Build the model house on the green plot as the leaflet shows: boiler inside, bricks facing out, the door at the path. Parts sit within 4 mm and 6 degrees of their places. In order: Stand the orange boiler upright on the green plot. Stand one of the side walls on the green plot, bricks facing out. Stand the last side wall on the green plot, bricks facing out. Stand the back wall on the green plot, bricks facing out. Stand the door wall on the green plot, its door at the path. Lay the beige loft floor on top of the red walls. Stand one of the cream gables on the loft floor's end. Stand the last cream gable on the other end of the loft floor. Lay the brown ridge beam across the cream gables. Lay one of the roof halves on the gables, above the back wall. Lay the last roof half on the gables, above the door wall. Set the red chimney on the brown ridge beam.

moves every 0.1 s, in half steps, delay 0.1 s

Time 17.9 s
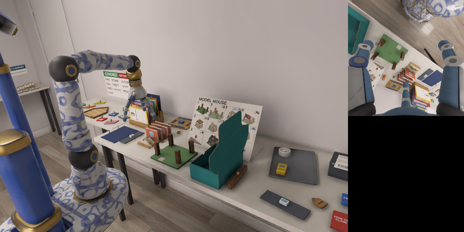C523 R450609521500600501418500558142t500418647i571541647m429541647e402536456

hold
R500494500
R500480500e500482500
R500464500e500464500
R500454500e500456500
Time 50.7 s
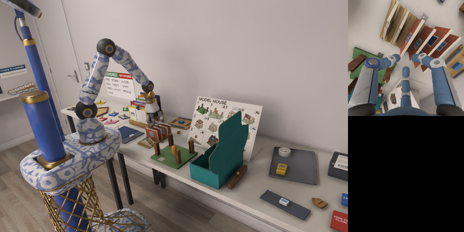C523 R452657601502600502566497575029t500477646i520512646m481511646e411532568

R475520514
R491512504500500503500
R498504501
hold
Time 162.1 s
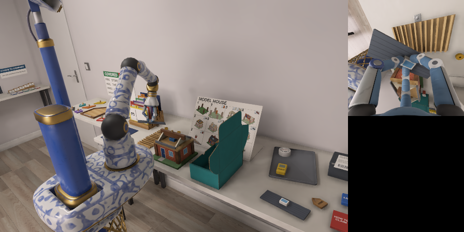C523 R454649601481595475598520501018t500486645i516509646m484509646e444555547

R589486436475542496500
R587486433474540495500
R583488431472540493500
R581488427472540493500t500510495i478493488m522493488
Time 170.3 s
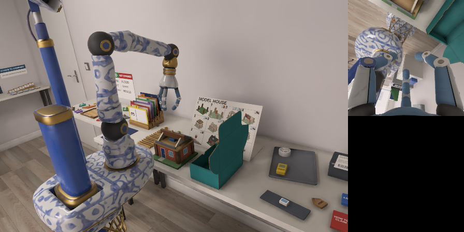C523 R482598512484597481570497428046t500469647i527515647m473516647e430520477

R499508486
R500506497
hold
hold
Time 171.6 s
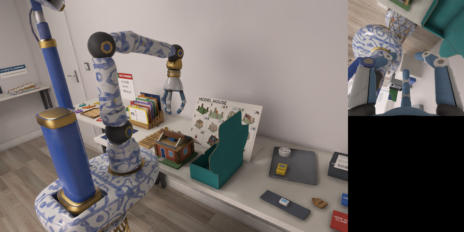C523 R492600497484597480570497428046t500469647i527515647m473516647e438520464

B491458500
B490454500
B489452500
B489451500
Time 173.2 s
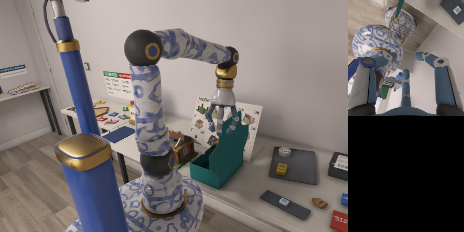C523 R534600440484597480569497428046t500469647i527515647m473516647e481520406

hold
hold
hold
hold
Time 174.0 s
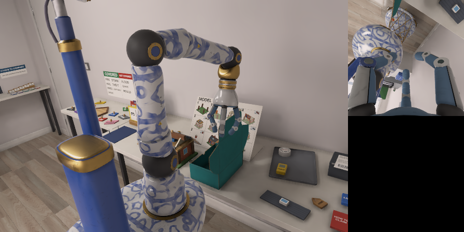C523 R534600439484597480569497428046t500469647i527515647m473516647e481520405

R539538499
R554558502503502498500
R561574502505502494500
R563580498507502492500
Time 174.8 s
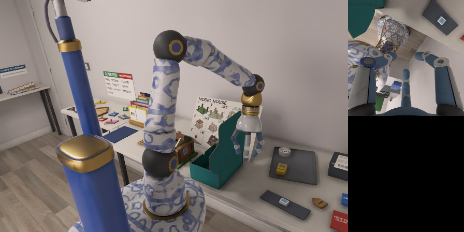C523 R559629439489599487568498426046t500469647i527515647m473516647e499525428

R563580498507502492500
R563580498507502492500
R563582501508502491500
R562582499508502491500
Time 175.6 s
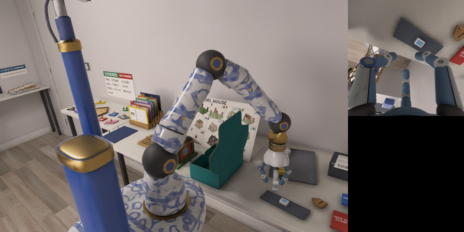C523 R587667439497600498565500424046t500469647i527515647m473516647e530545441

R543564501505500494500
R528546504
R516528501
R507512500
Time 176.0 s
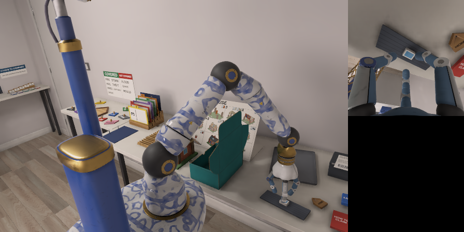C523 R593676439499600499565500424046t500469647i527515647m473516647e538553441

hold
hold
hold
hold
R503516500502500499500
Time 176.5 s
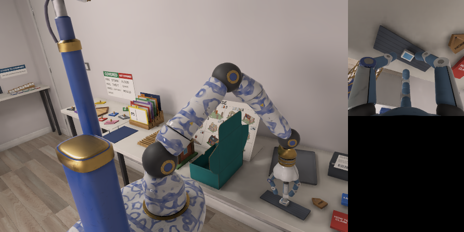C523 R593676439500600500565500424046t500469647i527515647m473516647e539553441

R507532500
R507532500
R503524500
hold
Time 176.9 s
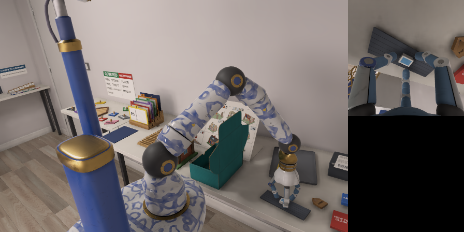C523 R594682439500600500565500424046t500469647i527515647m473516647e542557441

hold
R500500500
Rt500505500i494497500m505497500
Rt500511500i489494500m510494500
Rt500512500i488493499m511494500
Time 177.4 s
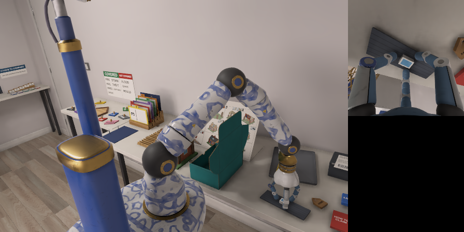C523 R594683439500600500565500424041t500471647i525514647m475515647e542557441

Rt500507500i498498499m505497500
Rt500505498i492495497m507496497
Rt500509495i486492492m513492492
Rt500515492i479488488m520488488
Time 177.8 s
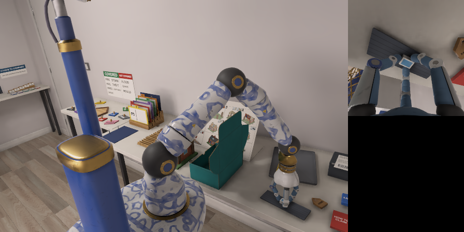C523 R594683439500600500565500424022t500481646i517509646m483509646e542557441

Rm519490489
R500488500t500512494i481491490
R500470500t500511495
R500462500m519492490
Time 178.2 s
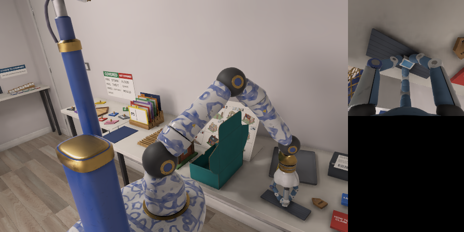C523 R594681439500600500565500424019t500483645i516507645m483508645e541556441

R500464500
R500476500
hold
R500498500
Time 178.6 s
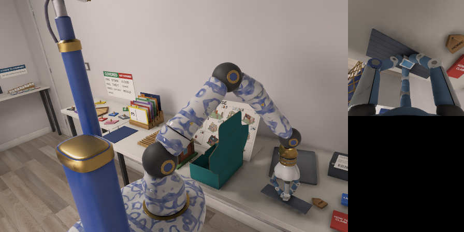C523 R594674439500600500565500424019t500483645i516507645m484508645e539553440

hold
Ri480492489m519492490
R500484500500496500500
R500454500502490499500
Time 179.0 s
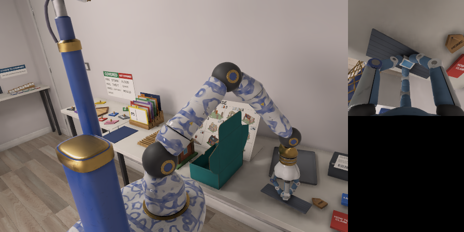C523 R594673439500600500566500425019t500483645i516508645m483508645e538552440

R497424502503484498500
R495404504503476498500
R494392505505470496500
R495390506505464496500
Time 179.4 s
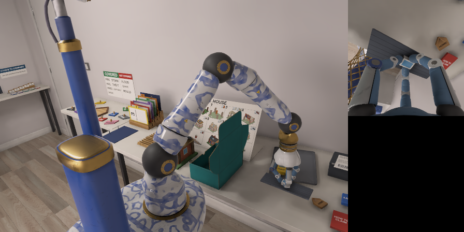C523 R593654440503600503578500437019t500483645i516508645m483508645e528540435

R490390507505460496500
R487392512505458496500i480493489m520493490
R482392516505458494500
R478394521505456494500
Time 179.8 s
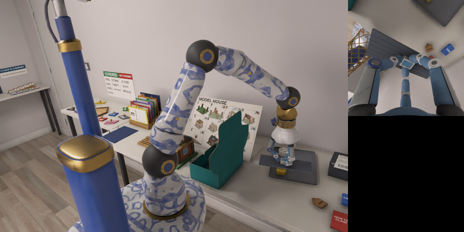C523 R590630442506599508593497464019t500483644i516508645m483509645e515530427

R470398527504456492500
R464402532504458492500
R456408538502458493500
R448414544502458493500
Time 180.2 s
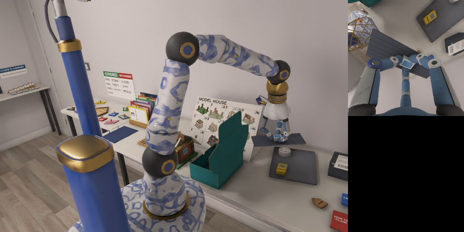C523 R583609449510599513599491496019t500484644i516508645m483509645e502524421

R441424551503458490500
R435432556503458490500
R431442561503458490500t500509496i479493489m520493490
R428450564502458489500
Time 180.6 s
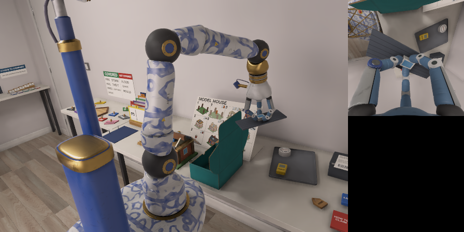C523 R569594461513598518595483527019t500484644i516508645m483509645e489521415

R423458567502458489500
R419466568502458489500
R420474570502458489500
R420480570500460487500
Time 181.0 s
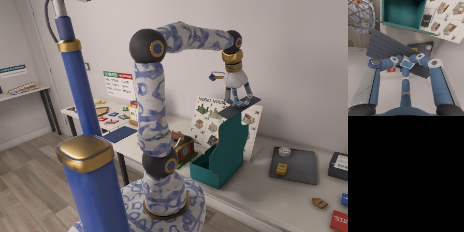C523 R550585478517596523577473557019t500483645i515508645m483509646e481520410

R418484571500460487500i479493488m521494489
R417488572500458487500
R417494572501458484500
R415498571501460484500
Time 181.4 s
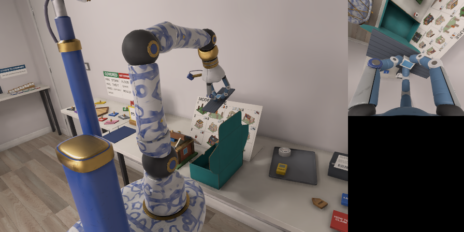C523 R534583492520594527556467576019t500484645i516508645m483509646e477520408

R415502571499460486500
R418506571498460484500
R418512571500460483500
R417518569500460483500
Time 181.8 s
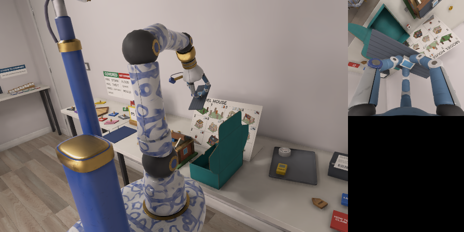C523 R516585508523592532526463589019t500484645i516508645m484509646e478520411

R419522568497460482500
R419530568497460482500
R420538567498462481500
R423546565497462480500
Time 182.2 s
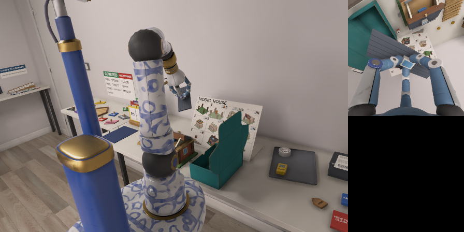C523 R497592525526589537490464593019t500484645i516508645m484509646e481521421

R428556561497462480500t499508496i478493487m522493488
R435568553497462480500
R443580545496462478500
R451590539494462479500
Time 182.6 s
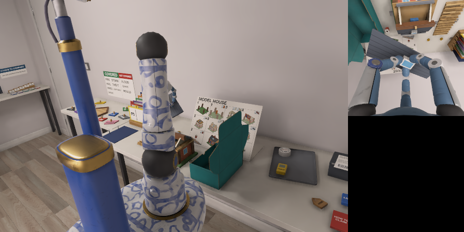C523 R485605536529587541463471588019t500484645i515508645m484509645e483525436

R462598533494462479500
R472604523495462476500
R482604513495466476500
R489602508496470481500
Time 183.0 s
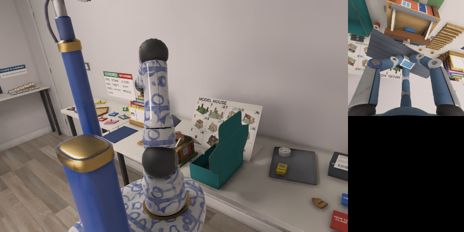C523 R477630542532583545434485574019t500484645i515508645m484509645e481531450

R495594504496476485500
R500584500496482488500t499507497m522494489
R502564499498490491500
R502544499499494496500
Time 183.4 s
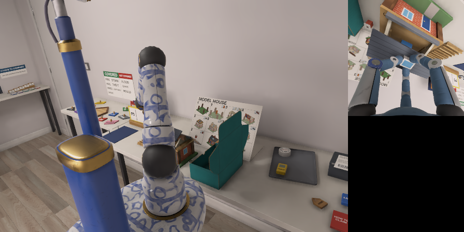C523 R476646543533582547425492566019t500483645i516508645m484509646e478537460

R502524499t499507497
Rt499507497
Rt499507497i477493487
Rt499507497m522494488
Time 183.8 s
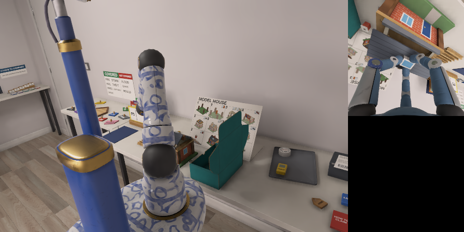C523 R477648543533582548425492565019t500483645i515508645m484509645e477539462

Rt499507497
Rt499507497
Rt499507497m522494489
Rt499507497
Rt499507497
R500498500t499507497
Rt499507497
Rt499507497
R500500500t499507497
R499506496500500497500t499507497
R498512494502500496500t499507497
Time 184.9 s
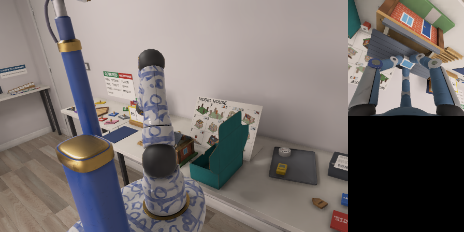C523 R477649543534581548425493565019t500483645i515508645m484509645e477539462

R498516494503502498500t499507497
R500516497t499507497
R500514497t499506497i477494487
R502512499t499506497
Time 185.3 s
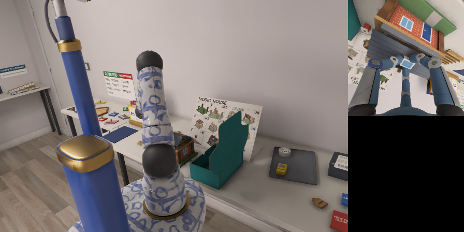C523 R476652542535580548425493566019t500483645i515508645m484509645e475540464

R503506498t499506497
R505502496499500498500t499506498
R503502498498500497500t499506498
R498504501495500496500t499506498
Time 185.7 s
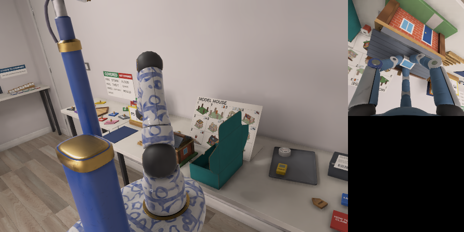C523 R477653542536580547425495566019t500483645i515508645m484509646e475541465

R497506502495500496500t499506497
R498506501t499506497m522495489
Rt499506497
Rt499506497
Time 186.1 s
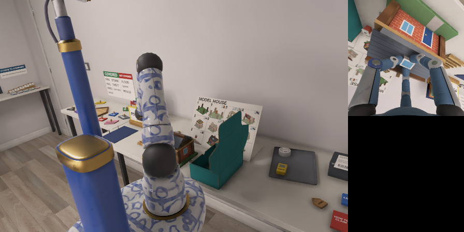C523 R477654542537581546425497566021t500482645i516508646m482509646e475542466

Rt499506497
Rt499506497
Rt499504498i483494491m516495492
Rt500502500i494498498m506499498
Rt500499500i500501500m500501500
Rt500499500i501501500m499501500
Rt500498500i501501500m499501500
Rt500498500i501501500m499501500
Rt500494500i505504500m496503500
Rt500493500i507505500m494504500
Rt500494501i506504501
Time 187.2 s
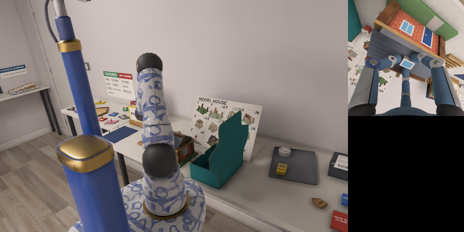C523 R477654542537581546425497566034t500476645i522512646m477512646e475542466

Rt500496501i503502501m497502501
R499496498t500497501i502501501
R494478489501504502500t500497501i502501501
R492458483505512506500
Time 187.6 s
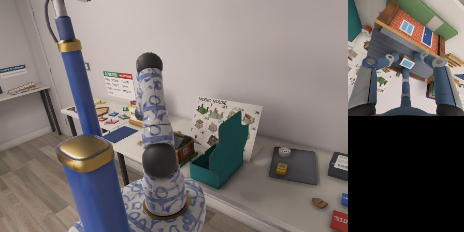C523 R476652541537581546426496567039t500472646i524514647m475514647e475541464

R503452488511528514500
R519458498514544522500
R526462505515552524500
R529464508515554524500
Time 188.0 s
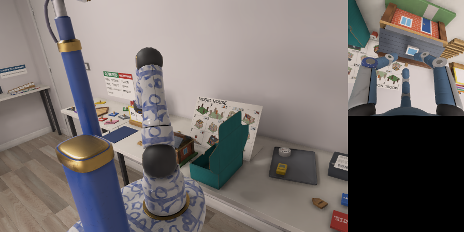C523 R479643540538582543449480584040t500472647i524514647m475514647e477536459

R531468512515554524500
R532472513515554524500
R534476515512556523500
R536480518511556522500
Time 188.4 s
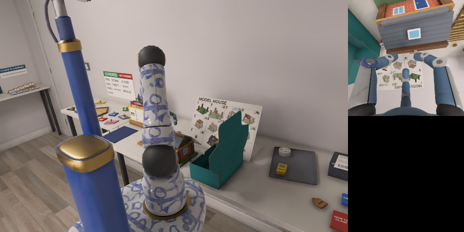C523 R487636543540585535497463593040t500471647i524514647m475514647e479535458

R539488519512556519500
R542492519512556519500
R546496518510556517500
R549502519509556518500
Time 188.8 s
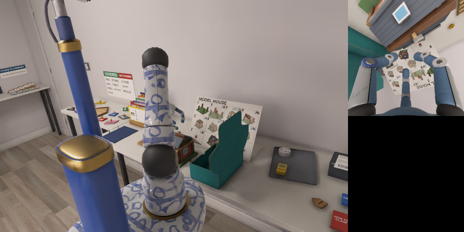C523 R496635546540588524541459582040t500471647i524514647m475514647e482538462

R552510519509556518500
R556516518509558516500
R560520517508558514500
R562526519508558514500e531538534
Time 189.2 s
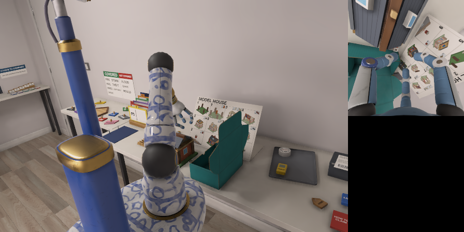C523 R509639550536592513576462553040t500471647i524514647m475514647e486544468

R562532519507558512500
R560538517507558510500
R558542514506560508500
R556546511505560506500
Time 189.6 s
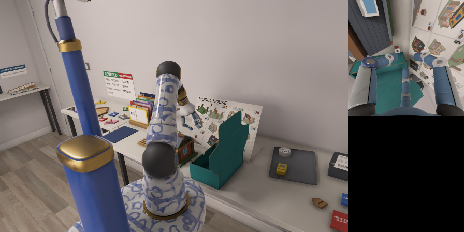C523 R520646553533594503593467518040t500471647i524514647m475514647e492555477

R552552509504560505500
R545554504502560503500
R535558497500560500500
R526562488499558498500
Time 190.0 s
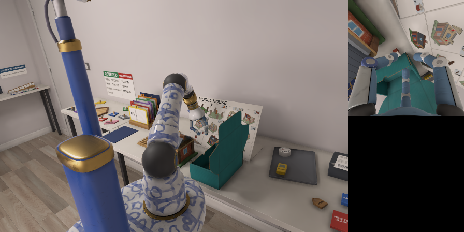C523 R530658553528595490592470474040t500471647i524514647m475514647e496571485

R513562480495554496500
R502558473493546498500
R494544475495532496500
R494526482496520498500
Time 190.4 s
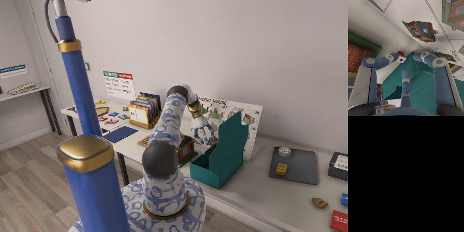C523 R531671547524594476576467445040t500471647i524514647m475514647e497582489

R496512491497510500500
hold
hold
hold
R502510479500498500500
